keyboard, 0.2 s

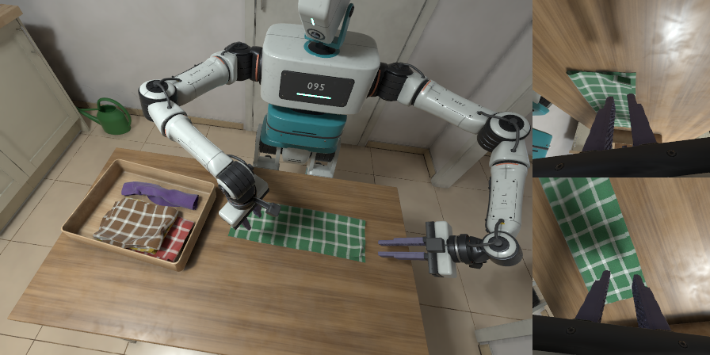R 1 697 364, 14 98 17, -62 22 -76, 36. L 378 718 293, -65 71 27, -17 21 -96, 21. Base. Camera 800, 5 80 59, 100 -6 0

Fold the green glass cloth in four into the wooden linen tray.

R> d17 r5 w3 e6 j2 L> d5 r7 s1 k1 l1 z2
